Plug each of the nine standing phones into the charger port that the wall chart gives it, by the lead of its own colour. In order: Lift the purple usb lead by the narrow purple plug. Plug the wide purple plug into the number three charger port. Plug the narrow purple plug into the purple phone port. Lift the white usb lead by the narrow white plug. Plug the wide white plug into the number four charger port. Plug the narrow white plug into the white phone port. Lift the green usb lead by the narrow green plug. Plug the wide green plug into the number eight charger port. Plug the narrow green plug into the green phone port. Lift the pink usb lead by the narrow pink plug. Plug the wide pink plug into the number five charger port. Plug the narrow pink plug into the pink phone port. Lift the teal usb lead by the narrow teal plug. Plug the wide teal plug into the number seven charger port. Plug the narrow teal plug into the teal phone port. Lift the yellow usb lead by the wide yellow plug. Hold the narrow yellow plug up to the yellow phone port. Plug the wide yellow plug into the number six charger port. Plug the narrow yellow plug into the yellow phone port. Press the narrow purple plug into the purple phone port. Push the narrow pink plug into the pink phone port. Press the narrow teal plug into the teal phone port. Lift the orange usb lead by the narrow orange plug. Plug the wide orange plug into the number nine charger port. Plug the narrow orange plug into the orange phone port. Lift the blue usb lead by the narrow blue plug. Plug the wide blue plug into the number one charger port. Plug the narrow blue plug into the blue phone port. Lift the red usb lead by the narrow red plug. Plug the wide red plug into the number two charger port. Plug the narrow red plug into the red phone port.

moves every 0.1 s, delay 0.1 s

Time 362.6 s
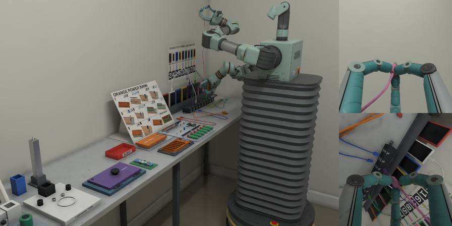C517 R556623796440568541442427536017t500483632i514509633m485509633e629602827 L546496799410457510542410495009t500506632i514492632m486492632e558536739

hold
hold
Rt500504500i496497500m504498500
Rt500505500m504497500
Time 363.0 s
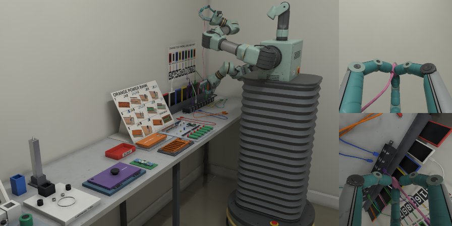C517 R555623797440568541442427536017t500483632i514509633m485509633e629602827 L546496799410457510542410495009t500506632i514492632m486492632e558536739

Ri496497500m505497500
Rt500504500i500500499m500500499
Rt500504500
Rt500502498i493497495m507497495
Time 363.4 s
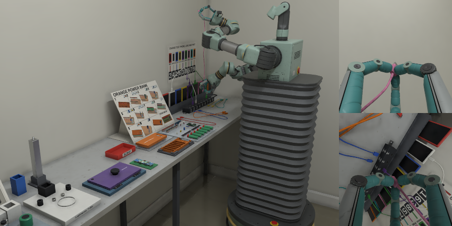C517 R555623797440568541442427536011t500489633i513506634m487507634e630602827 L546496799410457510542410495009t500506632i514492632m486492632e558536739

Rt500507494i484492489m516491489
Rt500513489i477488481m523487481
Rt500514488i476488479m524488479
hold
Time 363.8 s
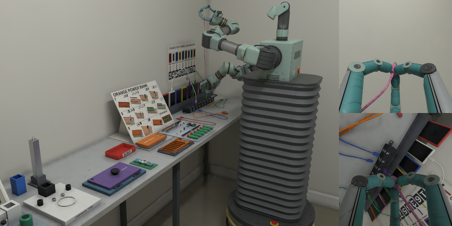C517 R555623797440568541442427536007t500490631i511505632m488505632e630602827 L546496799410457510542410495009t500506632i514492632m486492632e558536739

hold
B502496496
B507485485
B512470471
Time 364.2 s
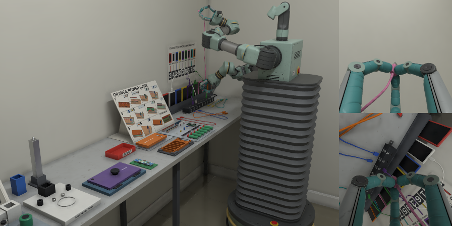C517 R556623798440568542442427536007t500490631i511505633m488505633e632602831 L547496799410457511542409494009t500506632i514492632m486492632e558536743

B516460461
B517458459
R503499503499500501500 L505499505499499500500 B515466466
B509480481
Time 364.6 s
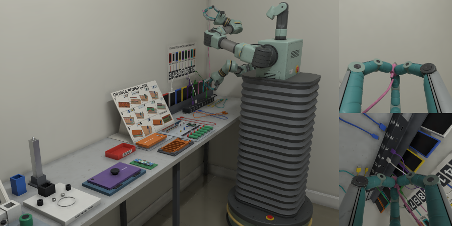C517 R570624828445569547446427543007t500490631i511505633m488505633e648602850 L561497832412457521542410491009t500506632i514492632m486492632e566536771

hold
L493496479
hold
hold
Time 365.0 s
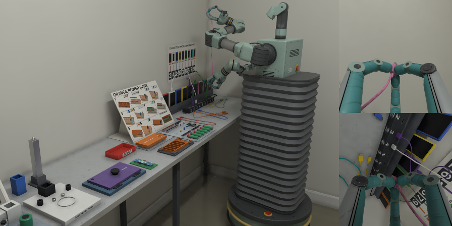C517 R571623830445568549447427543007t500490631i511505633m488505633e649602851 L562495832412458521541409489009t500506632i514492632m486492632e566537773

Ri476489478m525490479
hold
hold
hold
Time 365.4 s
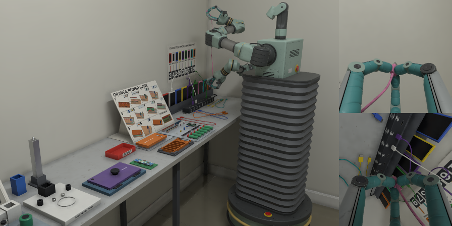C517 R572624832446568548448427544007t500490631i511505633m488505633e650602852 L564496836412458522541409490009t500506632i514492632m486492632e567536774

hold
hold
hold
hold
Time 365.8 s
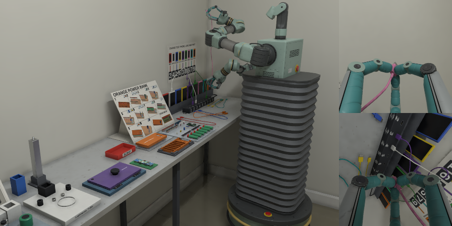C517 R572623831445568549447427544007t500490631i511505633m488505633e650602852 L563496834412458522541409490009t500506632i514492632m486492632e567536774

Re500503498 L501499499
R500498498e503518489
Re505533477
Re507542468
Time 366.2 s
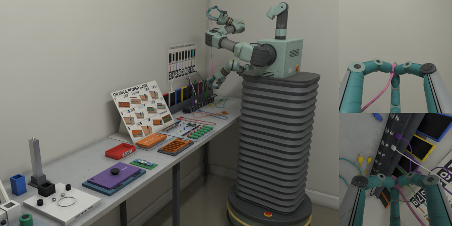C517 R572623832445568548447427544007t500490631i511505633m488505633e650607848 L563496835412458522541409490009t500506632i514492632m486492632e567536774

Re506542463
Re505539461
Re503535459
Rt500514488i475490478m525490478e502531458
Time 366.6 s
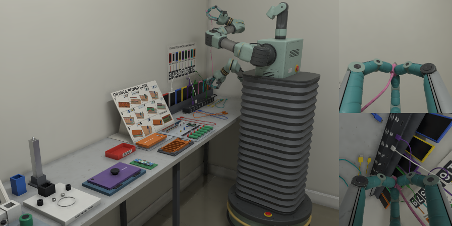C517 R572623831446569548447427544007t500490631i511505633m488505633e652621834 L563496834412458522541409490009t500506632i514492632m486492632e566536774

Re501527458
Re500522461
R501498499
hold
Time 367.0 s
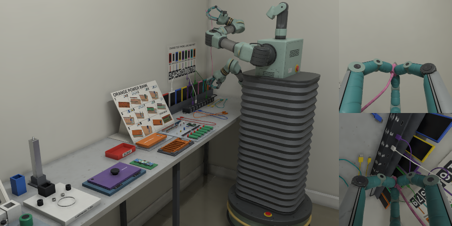C517 R572623831446569548447427544007t500491631i511505633m488506633e652630820 L563496834412458522541409490009t500506632i514492632m486492632e566536774

hold
R501499499
hold
hold
Re499502496 Lt500495498
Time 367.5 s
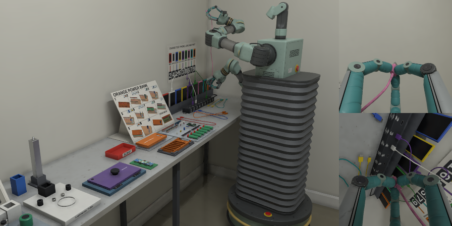C517 R572623831446568549447427544007t500491631i511505633m488506633e652630820 L563496834412458522541409490009t500506632i514492632m486492632e566536774

Re499506485
Re498509475
Re497509470
Re497508474
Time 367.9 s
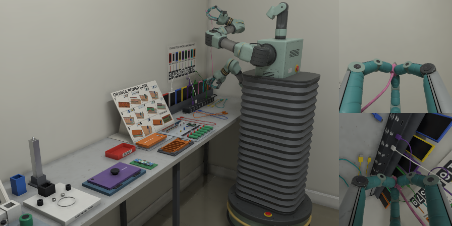C517 R572623831445569548447427544007t500491631i511505633m488506633e652633812 L563496834412458522541409490009t500506632i514492632m486492632e566536774

hold
hold
Ri475490477m526491478
hold
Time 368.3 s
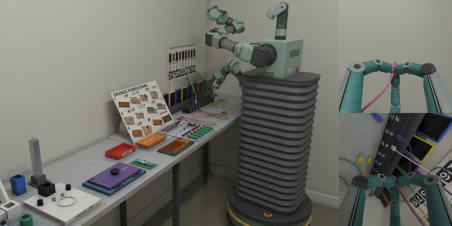C517 R572623831446568549447427544007t500491631i511505633m488506633e651634808 L563496834412458522541409490009t500506632i514492632m486492632e566536774

hold
hold
L500501497501507498500
L500504496502516495500e482498484
L498509494505528492500e470493470
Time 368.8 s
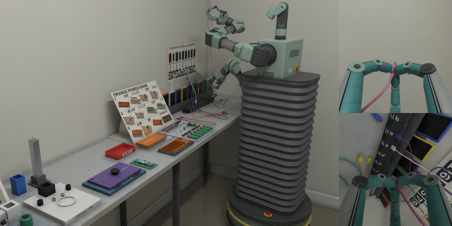C517 R572623831446568549447427544007t500491631i511505633m488506633e651634808 L563497834412459525539409488009t500506632i514492632m486492632e564536772

Rt500513490i474490476m526491477 L497513492507536489500e461489456
L495518491509540487500
R502498502 L495523490509540483500
R510495514500499500500 L494534489509535477500
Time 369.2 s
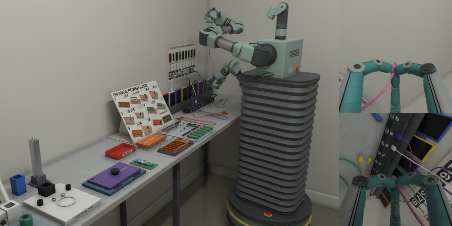C517 R572623831446568549447427544007t500491631i511506633m488506633e651634808 L562502833425466557517407467009t500506632i514492632m486492632e550533755

R519492531499498500500 L493544488509527471500e469529461
R529489548499497499500 L491553487510516464500
R536487560499496499500 L489556487510506460500
R539486564499495499500e525493543 L489558486510499457500
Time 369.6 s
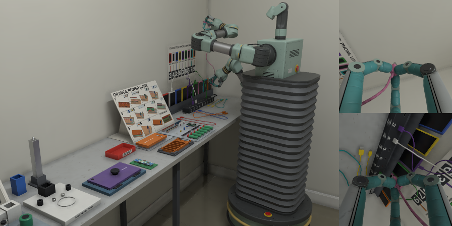C517 R578621842445569547446428543007t500491631i511506633m488506633e657634816 L559518829436483575472414457009t500506632i514492632m486492632e541547746

R538486562498495499500e526490546 L489556486511494457500
R534486557498496498500e525487544 L490555486513491458500
R530487552498497498500e523486540 L490554487514488459500
R525489546499497498500t500515488i475487477m525486477 L491554489515485459500
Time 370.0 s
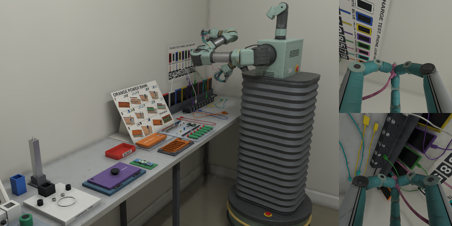C517 R591617864444571542442430541007t500491631i511506633m488506633e666630831 L554540825430509570437445445009t500506632i514492632m486492632e546572752

R521490540499497499500 L493555491515484460500
R516491532498498499500 L496556494516482461500t500495497e567583530
R512493525498498498500 L497557495516481462500e574575526
R506495516 L500559498516479462500e575561522
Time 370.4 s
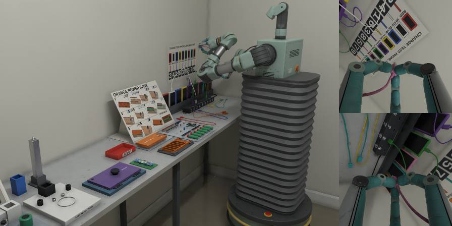C517 R598614878443573538440432541007t500491631i511505633m488506633e672626840 L551560822428532561433490426009t500506632i514492632m486492632e567601762

R500496510499499498500 L503559502515478463500m528508475
R496497505499500498500 L507558508515477464500
R493498504498500498500 L510557512515475465500
R492498504498500498500 L512553514514475467500e532514505
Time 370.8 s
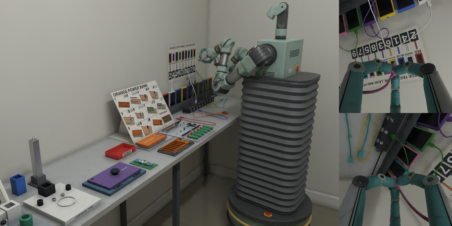C517 R598614882445575536437434541007t500491631i511505633m488506633e671623843 L552582824433555550460530414009t500506632i514492632m486492632e588614766

R492498504498500498500 L510537511510481477500m527508476e518508502
R494498502499500498500 L506518505t500484486i476514479m524514479e505503500
Le499500500
L501500498500500499500
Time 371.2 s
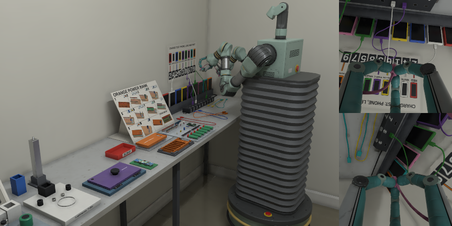C517 R596614884447577535436436543007t500491631i511505633m488506633e668621844 L555594827439566544488547412009t500506632i514492633m486492633e594616767

Lt500484485i475514478m525514478
Lt500483485
hold
hold
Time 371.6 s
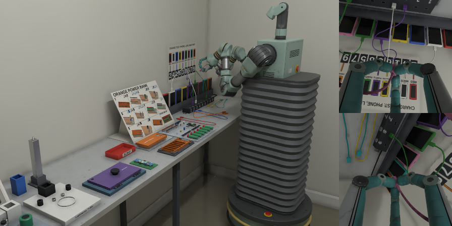C517 R596614883447577535436437543007t500491631i511505633m488506633e668621844 L556595827439566544488546412009t500506633i514492633m486492633e594616767

L501508497503508505500
L502519496505515510500
L503529493506520514500
L503532493506522515500
